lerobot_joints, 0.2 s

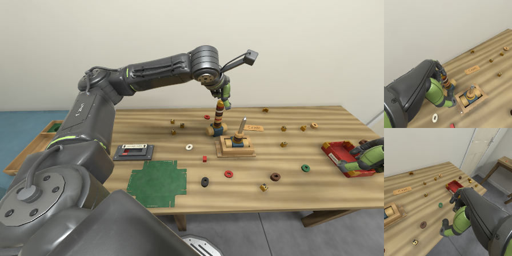R joints 97 57 -84 126 61 -80 103, 482 -173 235, 16 36 -92, 91 -42 0, 30, tips 16 16 107, 16 77 108, 6 44 74, -10 40 66, -22 40 59. L joints 89 52 -74 115 59 -83 95, 528 172 251, 17 -35 -92, -91 -42 -1, 26, tips 17 -19 107, 16 -76 107, 6 -44 75, -10 -40 66, -21 -39 59. Torso joints 387. Base. Head 34 45. Camera 90 44 558, 59 39 -71, 55 -83 0
{"right_j1.pos": 97.1, "right_j2.pos": 57.2, "right_j3.pos": -84.5, "right_j4.pos": 125.8, "right_j5.pos": 60.7, "right_j6.pos": -80.0, "right_j7.pos": 103.2, "right_grip.pos": 31, "right_thumb_x.pos": 15.8, "right_thumb_y.pos": 15.9, "right_thumb_z.pos": 107.0, "right_index_x.pos": 16.1, "right_index_y.pos": 77.5, "right_index_z.pos": 107.9, "right_middle_x.pos": 6.4, "right_middle_y.pos": 43.7, "right_middle_z.pos": 74.2, "right_ring_x.pos": -9.8, "right_ring_y.pos": 40.1, "right_ring_z.pos": 65.8, "right_little_x.pos": -21.6, "right_little_y.pos": 39.6, "right_little_z.pos": 59.4, "left_j1.pos": 89.5, "left_j2.pos": 51.7, "left_j3.pos": -73.8, "left_j4.pos": 115.4, "left_j5.pos": 58.9, "left_j6.pos": -82.5, "left_j7.pos": 94.7, "left_grip.pos": 27, "left_thumb_x.pos": 16.6, "left_thumb_y.pos": -18.6, "left_thumb_z.pos": 106.6, "left_index_x.pos": 16.4, "left_index_y.pos": -75.8, "left_index_z.pos": 107.3, "left_middle_x.pos": 6.3, "left_middle_y.pos": -43.5, "left_middle_z.pos": 74.8, "left_ring_x.pos": -10.1, "left_ring_y.pos": -40.3, "left_ring_z.pos": 65.8, "left_little_x.pos": -21.2, "left_little_y.pos": -38.7, "left_little_z.pos": 59.2, "t1.pos": 387.4, "forward.pos": 0.0, "left.pos": 0.0, "turn_left.pos": 0.0, "pan.pos": 33.5, "tilt.pos": 45.2}

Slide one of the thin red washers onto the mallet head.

{"right_j1.pos": 97.2, "right_j2.pos": 57.2, "right_j3.pos": -84.5, "right_j4.pos": 125.7, "right_j5.pos": 60.7, "right_j6.pos": -80.0, "right_j7.pos": 103.1, "right_grip.pos": 31, "right_thumb_x.pos": 15.3, "right_thumb_y.pos": 15.4, "right_thumb_z.pos": 107.8, "right_index_x.pos": 16.2, "right_index_y.pos": 78.1, "right_index_z.pos": 107.6, "right_middle_x.pos": 6.4, "right_middle_y.pos": 43.7, "right_middle_z.pos": 74.3, "right_ring_x.pos": -9.9, "right_ring_y.pos": 40.2, "right_ring_z.pos": 65.4, "right_little_x.pos": -21.8, "right_little_y.pos": 39.7, "right_little_z.pos": 58.8, "left_j1.pos": 90.9, "left_j2.pos": 54.6, "left_j3.pos": -71.1, "left_j4.pos": 108.6, "left_j5.pos": 65.2, "left_j6.pos": -78.6, "left_j7.pos": 81.7, "left_grip.pos": 27, "left_thumb_x.pos": 16.6, "left_thumb_y.pos": -18.4, "left_thumb_z.pos": 106.7, "left_index_x.pos": 16.4, "left_index_y.pos": -75.9, "left_index_z.pos": 107.3, "left_middle_x.pos": 6.3, "left_middle_y.pos": -42.9, "left_middle_z.pos": 74.2, "left_ring_x.pos": -10.1, "left_ring_y.pos": -40.4, "left_ring_z.pos": 65.4, "left_little_x.pos": -20.9, "left_little_y.pos": -39.0, "left_little_z.pos": 59.4, "t1.pos": 387.3, "forward.pos": 0.0, "left.pos": 0.0, "turn_left.pos": 0.0, "pan.pos": 33.4, "tilt.pos": 45.3}
